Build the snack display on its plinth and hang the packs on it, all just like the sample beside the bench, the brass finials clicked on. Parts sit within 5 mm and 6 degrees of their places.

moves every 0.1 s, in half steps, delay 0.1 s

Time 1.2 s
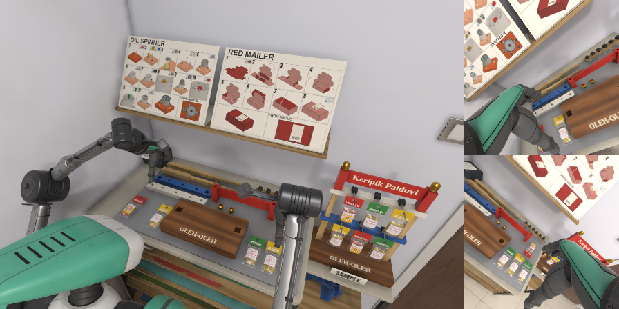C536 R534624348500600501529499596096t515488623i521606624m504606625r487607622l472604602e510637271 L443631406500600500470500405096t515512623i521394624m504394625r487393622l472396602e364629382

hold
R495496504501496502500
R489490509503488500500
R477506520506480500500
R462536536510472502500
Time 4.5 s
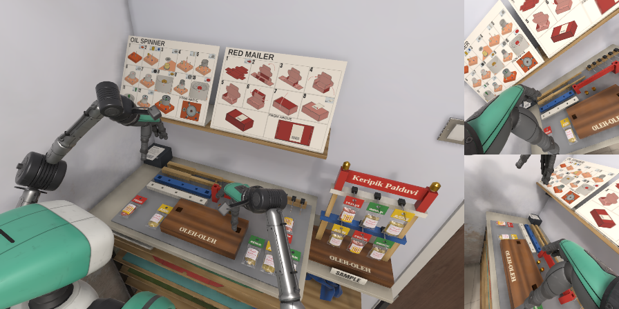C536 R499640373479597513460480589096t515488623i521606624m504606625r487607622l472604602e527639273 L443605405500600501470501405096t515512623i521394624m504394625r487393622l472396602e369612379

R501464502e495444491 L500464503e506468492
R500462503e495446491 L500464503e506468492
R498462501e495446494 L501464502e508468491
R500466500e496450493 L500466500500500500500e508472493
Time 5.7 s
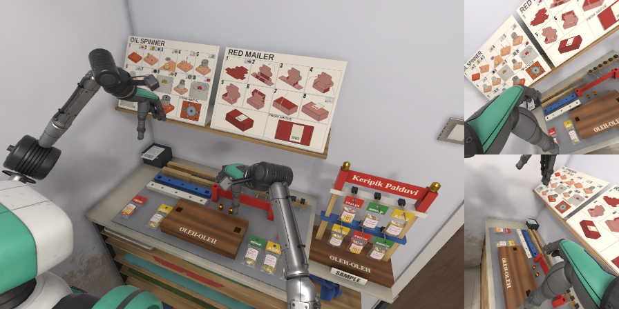C536 R500625374478597512460480590096t515488623i521606624m504606625r487607622l472604602e525612270 L443590407500600499470499405096t515512623i521394624m504394625r487393622l472396602e372598376

hold
B501498499
L499498498 B507490496
B515478491
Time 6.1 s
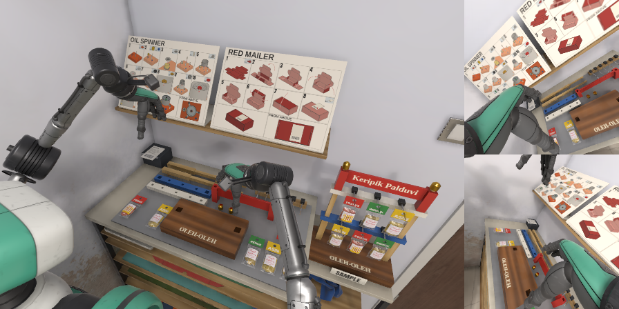C536 R500624374479597512461480590096t515488623i521606624m504606625r487607622l472604602e525612270 L443589406500600500470500405096t515512623i521394624m504394625r487393622l472396602e373597376

R511504504 B523466486
B529458482
B532454480
B530456481
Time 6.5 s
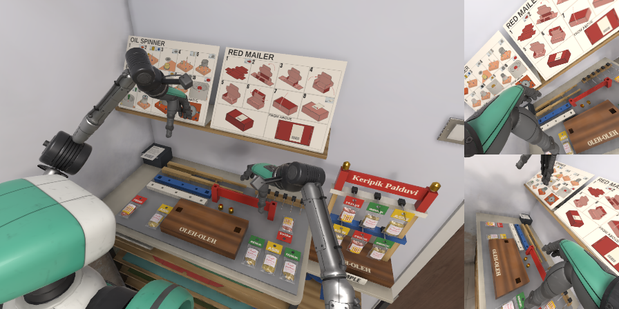C536 R522624375479597513465480591096t515488623i521606624m504606625r487607622l472604602e539612269 L467589410500600500465500406096t515512623i521394624m504394625r487393622l472396602e391597382

B526462484
B519472488
B511484493
hold
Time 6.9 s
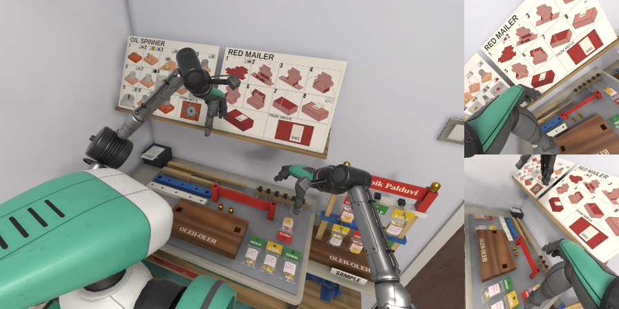C536 R545625375479597514469480593096t515488623i521606624m504606625r487607622l472604602e558612268 L491590412499600500461499408096t515512623i521394624m504394625r487393622l472396602e416597388

hold
hold
hold
hold
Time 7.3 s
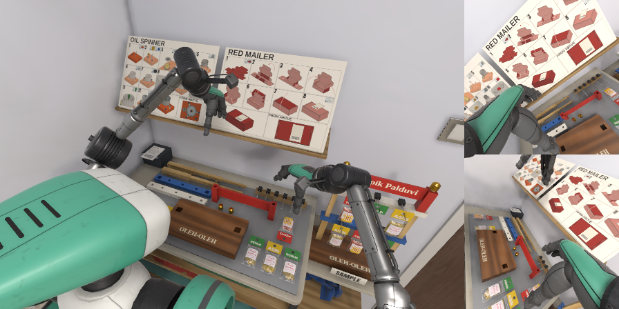C536 R543624375480597514469480593096t515488623i521606624m504606625r487607622l472604602e559612268 L489589412500600500461500408096t515512623i521394624m504394625r487393622l472396602e417597388

hold
hold
hold
hold
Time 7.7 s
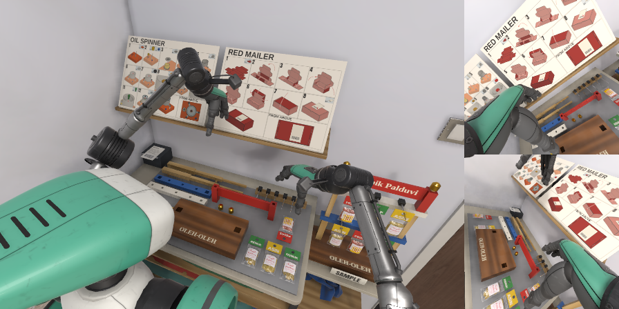C536 R544624375480597514469480593096t515488623i521606624m504606625r487607622l472604602e559612268 L491589412500600500461500408096t515512623i521394624m504394625r487393622l472396602e417597388

hold
hold
Li501500500r500507501l500501501
Li502500500m501500500r500533498l502518507
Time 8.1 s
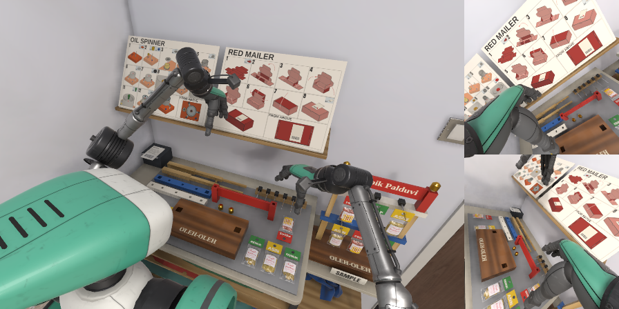C536 R544624375480597514469480593096t515488623i521606624m504606625r487607622l472604602e559612268 L491589412500600500461500408096t515512623i521394624m504394625r487393622l472396602e417597388

Li502500500m502500500r502561474l505549500
Lr502555453l507563474
Lr504531452l505543454
Lr502506472
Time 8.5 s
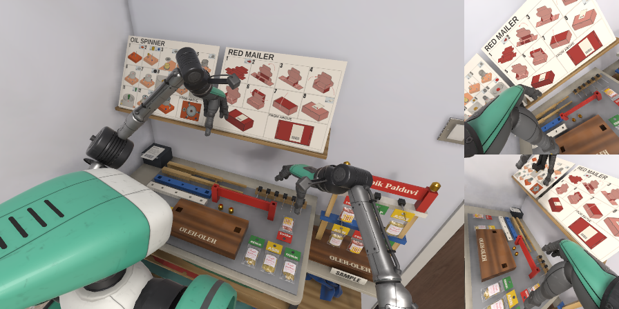C536 R544624375480597514469480593096t515488623i521606624m504606625r487607622l472604602e559612268 L490589412500600500461500408096t515512623i523394624m506394625r490458587l477456592e417597388

Lr500501491l501501482
Lr500500494l501500493
L500502506t500495501i501508501m500505500
L502506520t500490501i501514501m500511500e493496501
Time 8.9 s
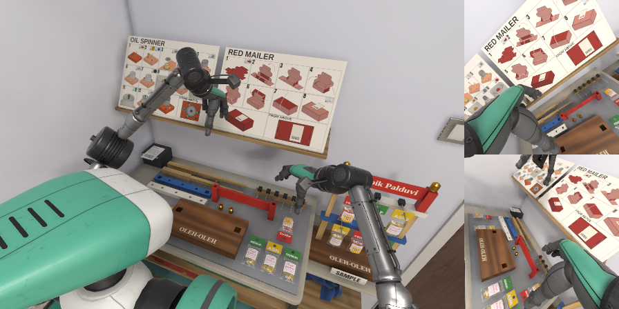C536 R544624375480597514469480593096t515488623i521606624m504606625r487607622l472604602e559612268 L490589412500600500461500408096t515512623i523395624m506394625r490460568l479462561e417597388

L498522534499500498500t500489501i500514501m500512500e475502511
L492554542499502496500t500487500i500511500m500512500e451514529
L483582544t500488500i500511500m500512500e429524538
L476594540499500496500t500487500i500511500m500512500e424532537
